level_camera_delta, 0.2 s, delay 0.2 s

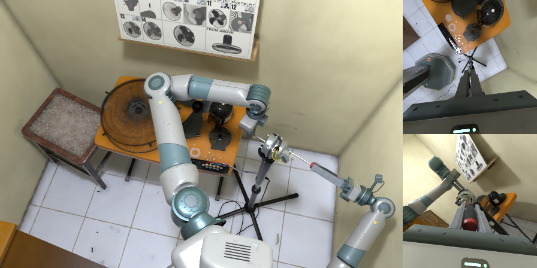R 382 1279 479, -81 0 58, 35 80 48, 29. L 153 1272 619, 0 100 0, 59 0 81, 7. Base. Camera 2259, -3 90 44, 100 3 0

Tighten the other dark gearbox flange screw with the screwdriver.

R498499502404500569490 L500500500500500500493
